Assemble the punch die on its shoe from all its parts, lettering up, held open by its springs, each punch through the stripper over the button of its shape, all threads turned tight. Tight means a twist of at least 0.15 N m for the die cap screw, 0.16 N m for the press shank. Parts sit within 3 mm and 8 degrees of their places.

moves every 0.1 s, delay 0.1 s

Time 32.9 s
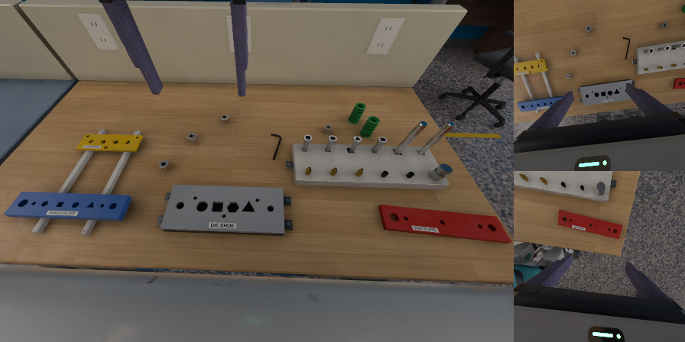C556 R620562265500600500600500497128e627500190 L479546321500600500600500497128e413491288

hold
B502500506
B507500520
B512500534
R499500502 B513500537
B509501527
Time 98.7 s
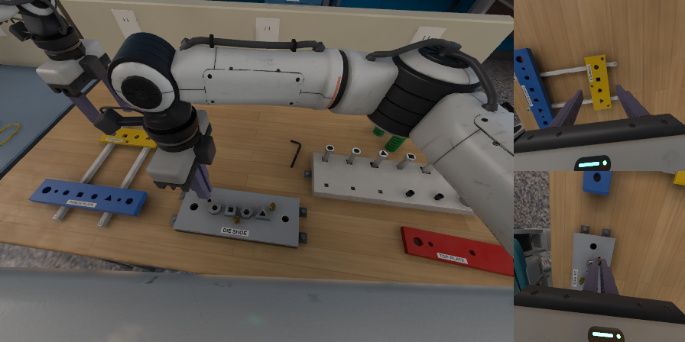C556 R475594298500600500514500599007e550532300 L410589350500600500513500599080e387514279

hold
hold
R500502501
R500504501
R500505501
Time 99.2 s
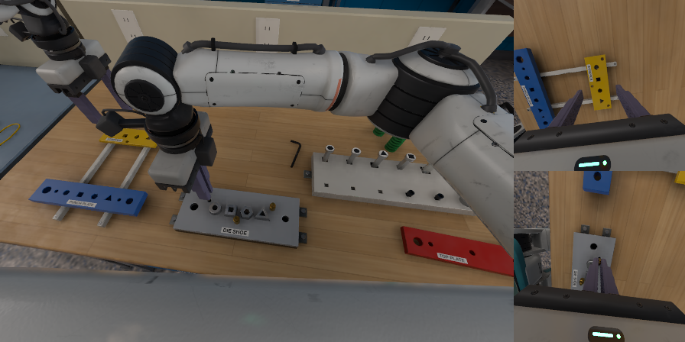C556 R475594299500600500514500599007e550533300 L410589350500600500513500599080e387514279

R500507500
R500510500
R500513500e500503500
R500515500
R500515500
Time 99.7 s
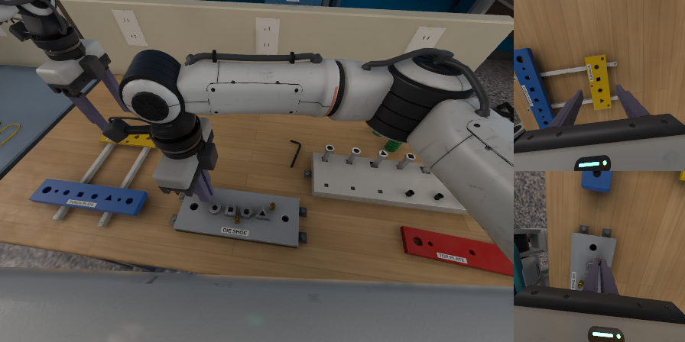C556 R475598299500600500514500599007e550534301 L410589350500600500513500599080e387514279

R500516501
hold
hold
R501507500
R501500500
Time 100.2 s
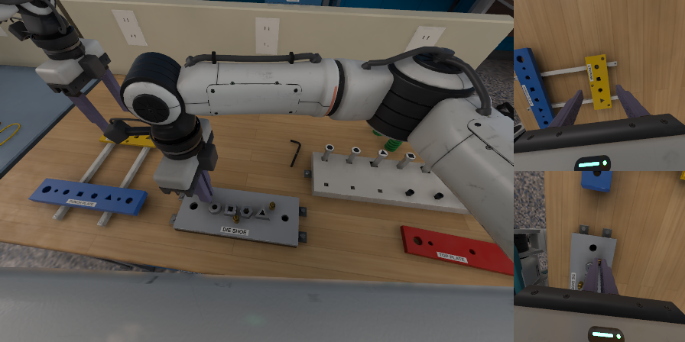C556 R475598299500600500514500599007e550534301 L410589350500600500513500599080e387513279

R500498500
hold
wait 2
R500500500
hold
hold
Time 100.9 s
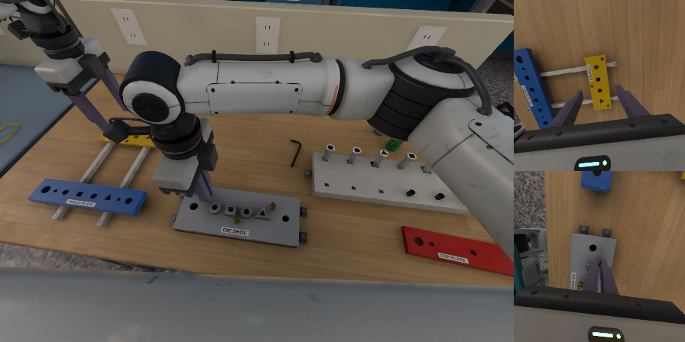C556 R475598299500600500514500599007e550534300 L410589350500600500513500599080e387513279

hold
R500500500500500500511
hold
hold
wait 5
R501492500 L500505500
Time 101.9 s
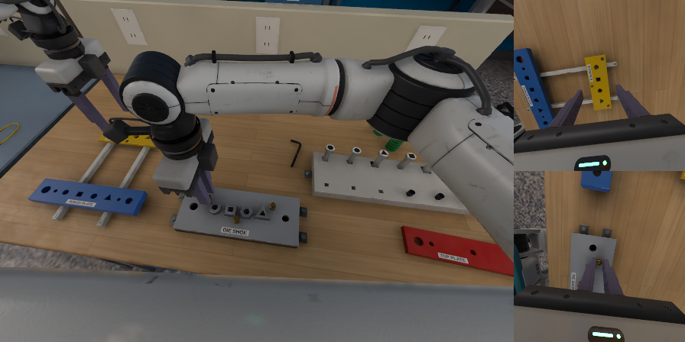C556 R475598299500600500514500599018e550534300 L410589350500600500513500599080e387513279

R503483501500500500519 L500511500
R512479502 L500518500
R524479503 L500523500
R540483505 L501519500
R553487507 L501513500
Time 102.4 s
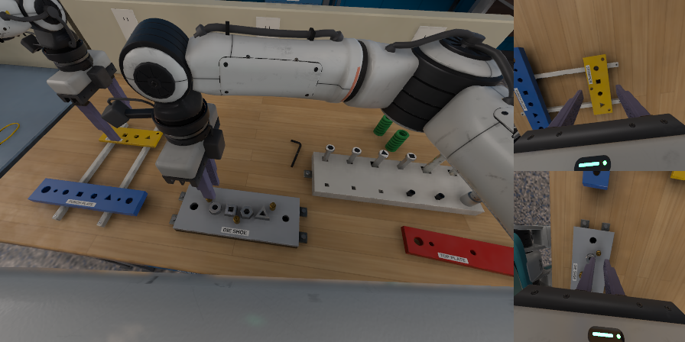C556 R481589299500600500514500599032e555530301 L410596350500600500513500599080e387516280

R559488507 L500506500
R559488507
R559488507e554495488
R559488507e553492483
R560489507e554485477
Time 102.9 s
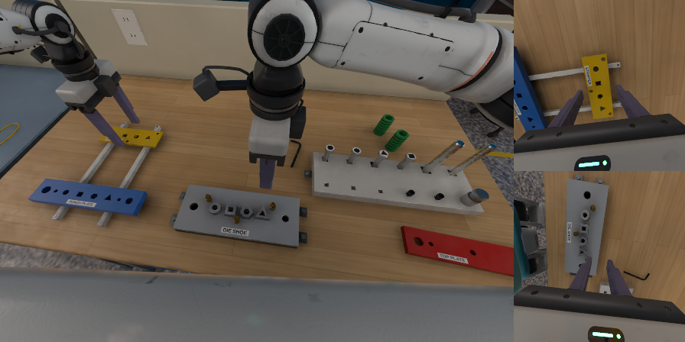C556 R515582304500600500514500599037e592528296 L410600350500600500513500599080e387518280

R559488507e551487473
R559487507e547492470
R559489507e543498468
R559490508e539500466
R559492508e534500465
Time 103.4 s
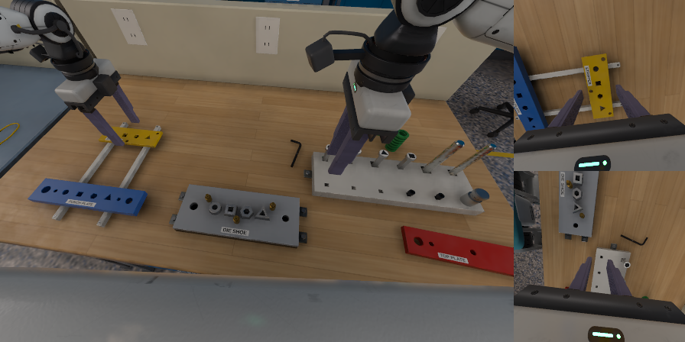C556 R548575308500600500514500599037e618524279 L410599350500600500513500599080e387518280

R560493508
R560494507
R560496507
R560496508
R560495508
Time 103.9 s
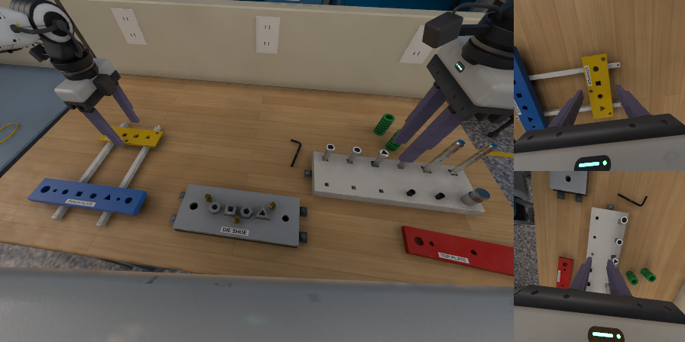C556 R581571312500600499514501599037e633526259 L410599350500600500513500599080e387517280

R559495507
R560495507
R559496508e506499484
R555496508e504497488
R548496506
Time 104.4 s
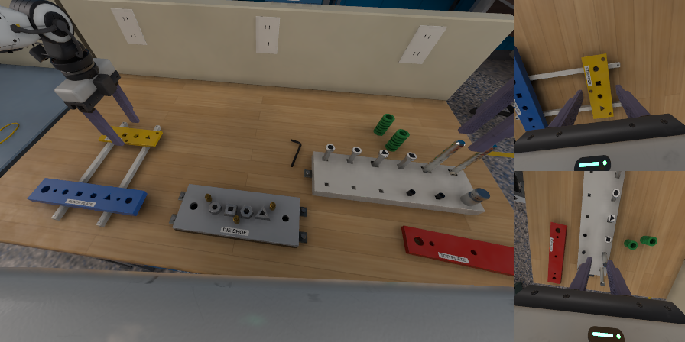C556 R614569316499600499514501599037e637526249 L410599350500600500513500599080e387518280

R535497505
R521499504
R509500502
R502500501
hold
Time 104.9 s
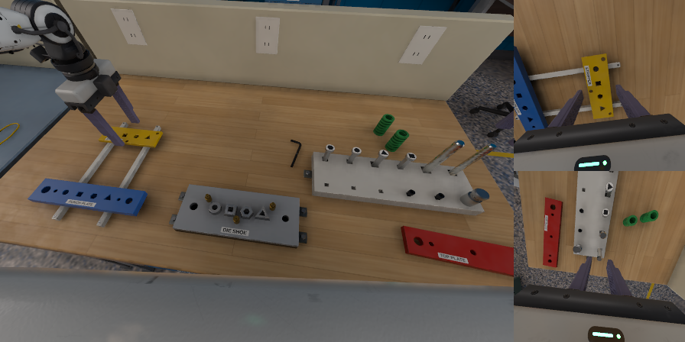C556 R628568318500600499514501599037e637526248 L410600350500600500513500599080e387518280

hold
hold
L501505500
L501510500
L500512500
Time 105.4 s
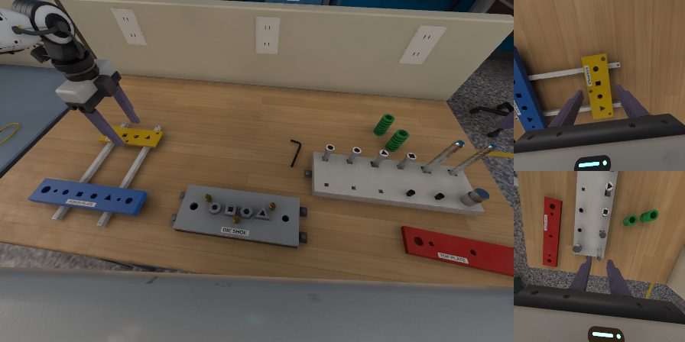C556 R628568318500600500514500599037e637526249 L410601350500600500513500599080e387518280

L500510500
L500506500
L500502500
hold
L500500500500500500460
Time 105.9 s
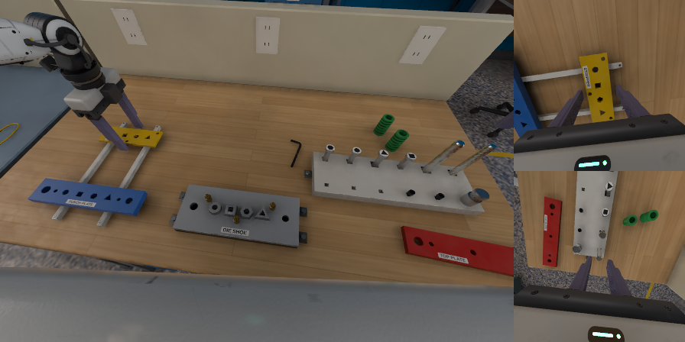C556 R628568318500600500514500599037e637526248 L410605350500600500513500599080e387520281

L500500500500500500460
L500500500500500500460
hold
L500500500500500500460
L500500500500500500490
L500500500500500500490
L500500500500500500490
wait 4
L501493499
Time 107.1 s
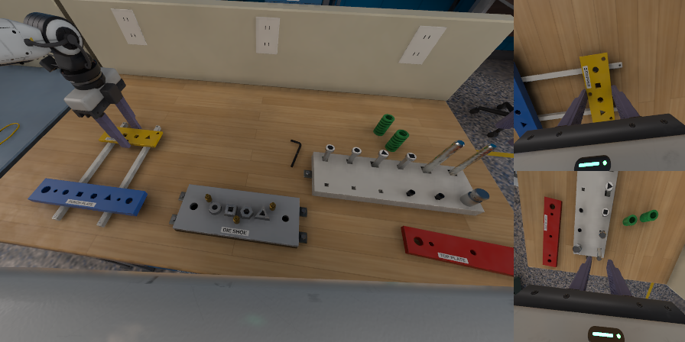C556 R628568318500600500514500599037e637526248 L410605350500600500513500599058e387520281

L504486497
L515481490
L527481481
L538483473e497487493
L545486468e499487495
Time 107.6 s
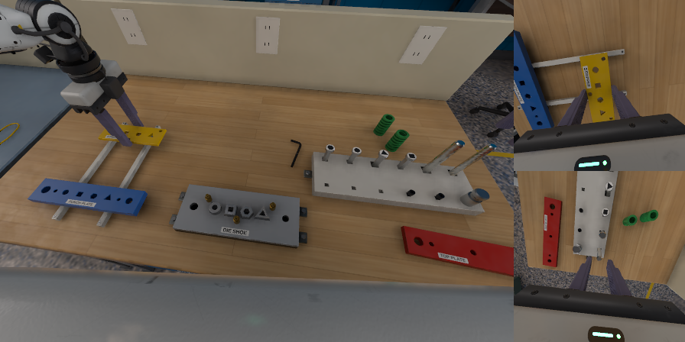C556 R628568318500600500514500599037e637526248 L421596342500600500513500599058e386515278

L548487466e501488497
L548487465e504490501
L549488465e507489504
L549489465e512488508
L549491464e516487511
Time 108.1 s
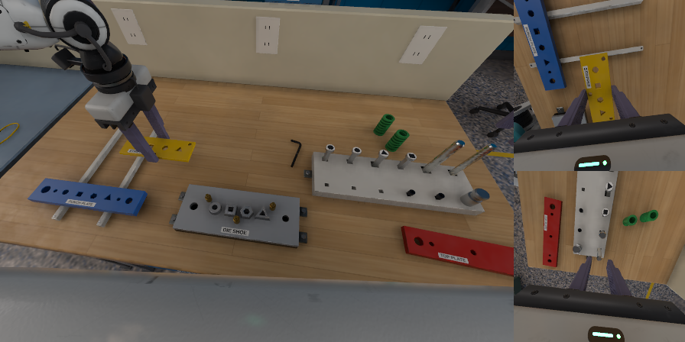C556 R628568318500600500514500599037e637526249 L448589323499600501513499599058e389508279

L550493464e520487514
L550495465e525487517
L550498464e531488519
L550498464e535488519
L549498465e539488518
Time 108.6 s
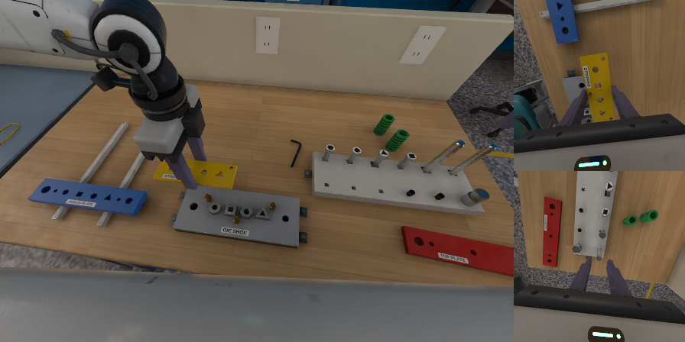C556 R628568318501600500514500599037e637526248 L475587304499600501513500599058e405501289

L545499468e540489516
L539502472e537493513
L526509481e527500510
L513516490e515505508
L505515497e506506505
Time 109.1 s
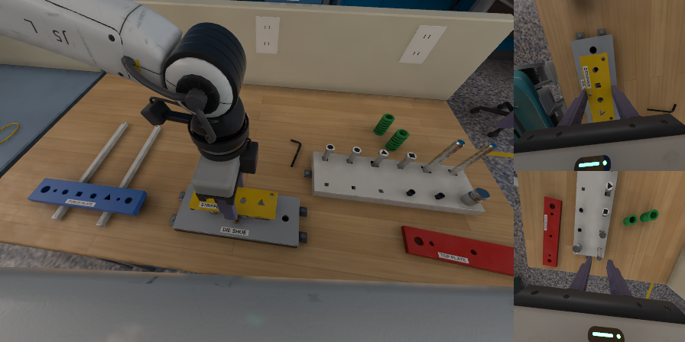C556 R628568318500600500514500599037e637526249 L493591291499600500513500599058e422498296

L501510500e502505503
Le500502501
L500501500
hold
hold
L500501501
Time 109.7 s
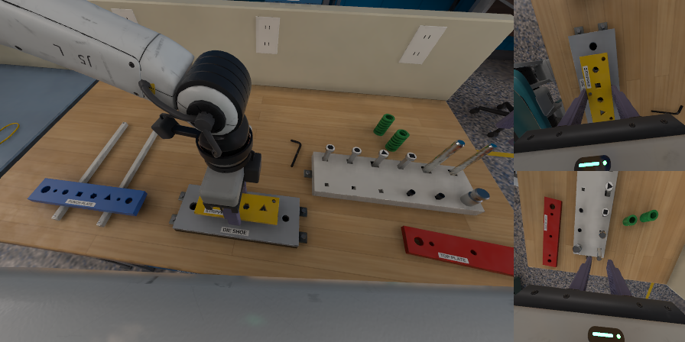C556 R628568318500600500514500599037e637526248 L493594291500600500513500599058e423500296

L500503501
L500505500
L500506500
L500506500
L500506500
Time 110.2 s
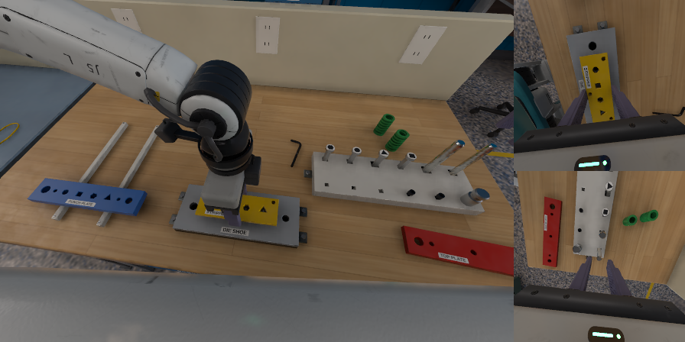C556 R628568318500600500514500599037e637526248 L493596291500600500513500599058e424501297

L500504500
hold
L500500500
hold
L500500500500500500515
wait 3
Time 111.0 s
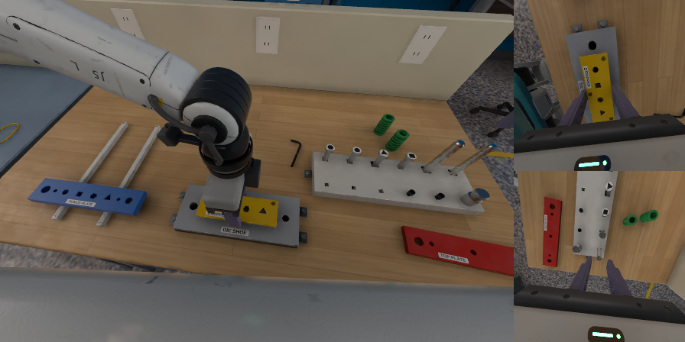C556 R628568318500600500514500599037e637526249 L493598291500600500513500599070e424502298

hold
hold
R500505500 L500493500
R500512500 L498485501
R500520500 L489480503
R500526500 L477479506
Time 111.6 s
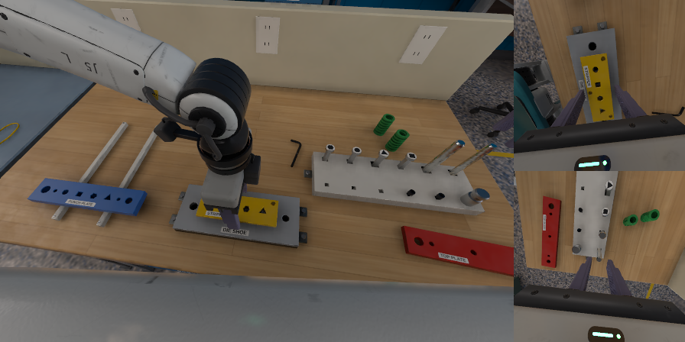C556 R628572318500600500514500599037e637527247 L492594291500600500513500599073e420500295

R500529500 L461485510
R500529500 L447491513e445503473
R500529500 L440494515e442507466
R500528500 L439494516e446513463
R500522500 L439494516e451516460
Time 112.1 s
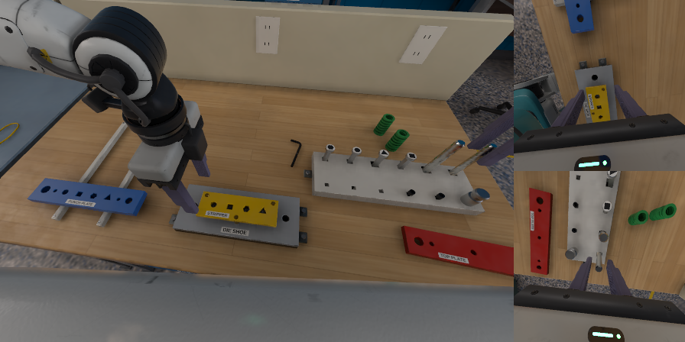C556 R628588318500600499514501599037e638531245 L466587298501600500513500599073e392503279

R500514500 L438495516e458518459
R500507499 L438497516e464521460
L438500517e471521462
L437503517e477521465
L438504517e483519470
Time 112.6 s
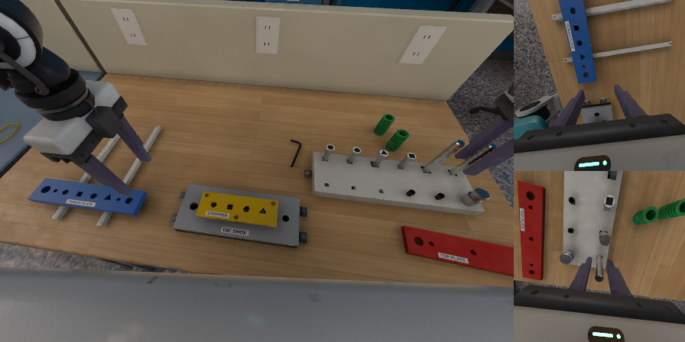C556 R628593318500600500514500599037e639531244 L432585306501600500513500599073e373515257

L438505516e488517475
L438505516e491516479
L441504516e494511484
L447504515e497506491
L462503511
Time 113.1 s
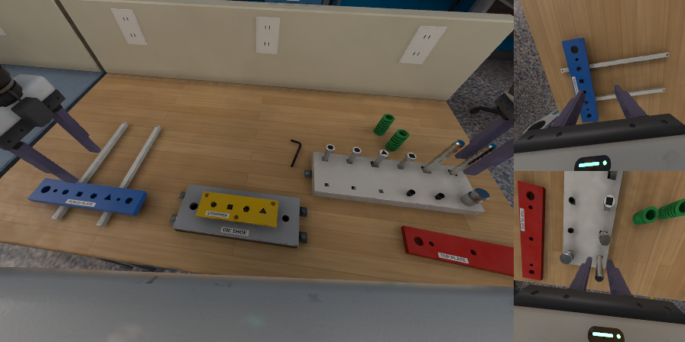C556 R628593318500600500514500599037e639531244 L400588314501600500513500599073e368522246

L476502507
L488501504
hold
hold
hold
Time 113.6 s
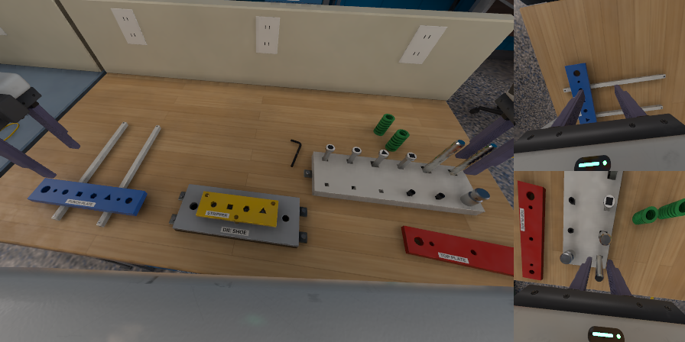C556 R628593318500600500514500599037e639531244 L391589317500600500513500599073e368523245

hold
R500500500500499500464
hold
hold
hold
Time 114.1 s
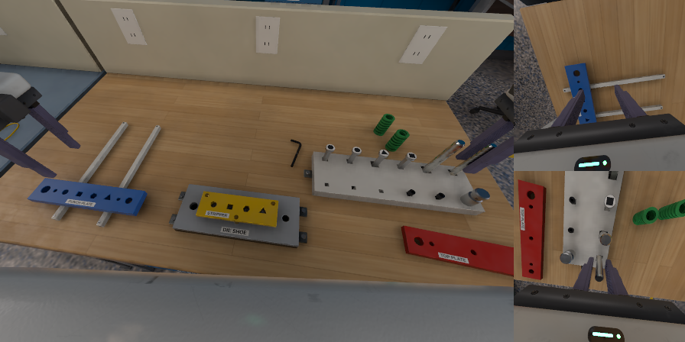C556 R628593318500600500513500599015e638531244 L391589317500600500513500599073e368523245

hold
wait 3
R500489500
R499477500
R496464500
R493455499
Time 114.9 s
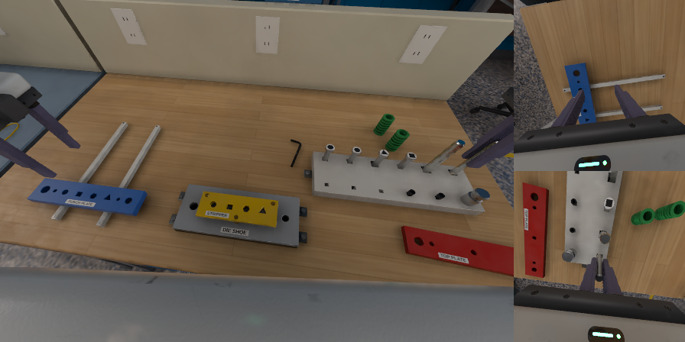C556 R627586318500600500513500599014e638530245 L391589317500600500513500599073e368523245

R488448497e497487508
R482446495e496484510
R476452493
R471463492e496487508
R464481490e497488505
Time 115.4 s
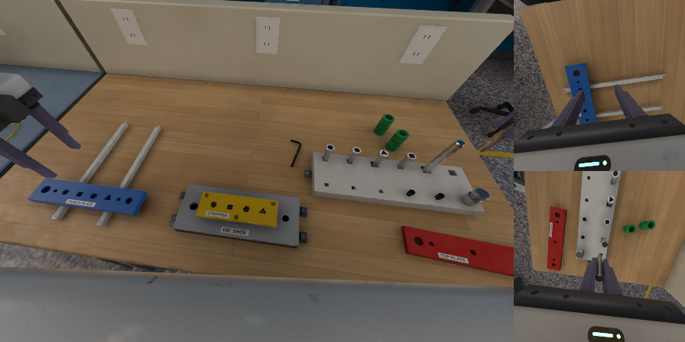C556 R618560316501600500513500599014e636522250 L391589317500600500513500599073e368523245

R457497488
R450507487
R445511485
R442513484
R442513484
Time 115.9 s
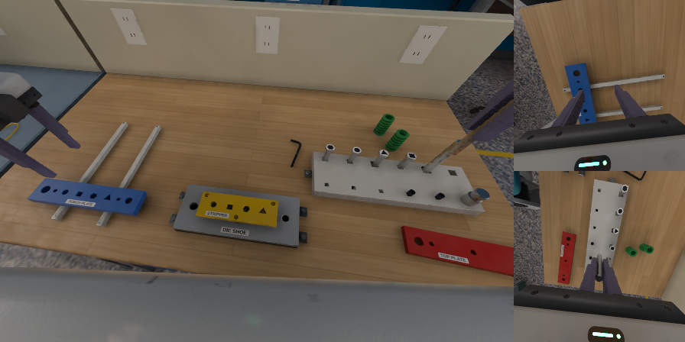C556 R595559309501600500513500599014e635521253 L391589317500600500513500599073e368523245

R442513485e488495523
R441513485e485494527
R441513484e481495531
R441513484e476494534 L500500500
R442513484
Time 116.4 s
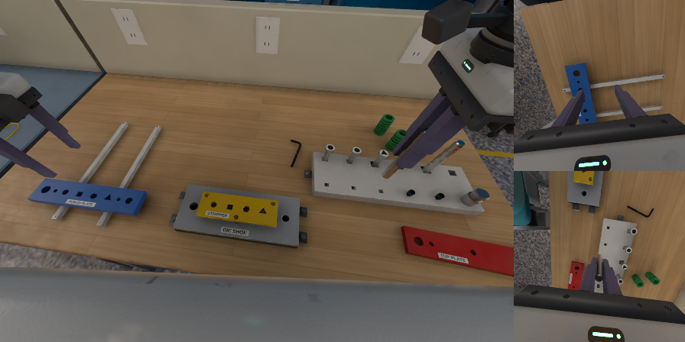C556 R560567299501600500513500599014e624518271 L391589317500600500513500599073e368523245

R442513484
R441514484
R442513485
R447514486
R456516488e460500522
